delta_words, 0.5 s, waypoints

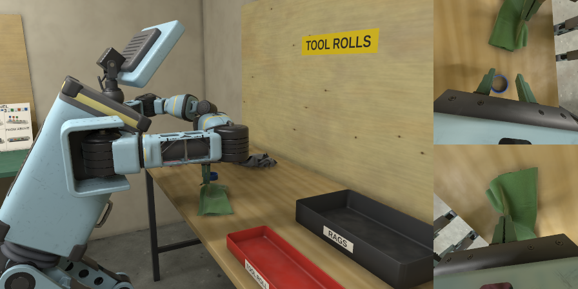R -50 437 1227, 0 100 2, 100 0 4, 2. L -39 397 1393, 3 91 -41, -100 0 -8, 45. Base. Camera 501, -1 24 97, 100 2 0

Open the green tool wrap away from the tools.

R right 45 up 41 near 2 tipright 1 close 1 L left 17 up 4 near 1 tipaway 5 cw 1 close 3 B500500500
